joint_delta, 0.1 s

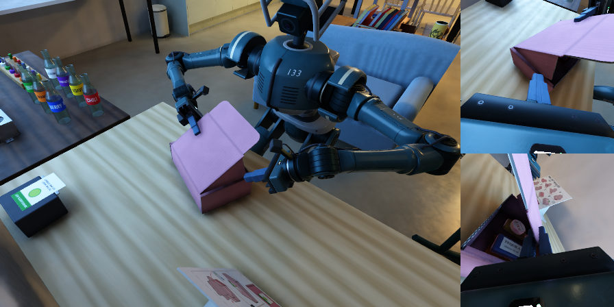R joints 62 59 -69 123 -84 11 -79, 456 -43 128, 42 90 -11, 51 -13 85, 9. L joints 99 72 -93 110 -54 49 -45, 477 195 123, 31 -74 -59, -94 -34 -5, 0. Torso joints 194. Base. Camera 871 499 671, -53 -51 -68, -71 71 2

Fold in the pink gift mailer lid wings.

R494500503499509496492491 L519500538472521611371500 B500500500
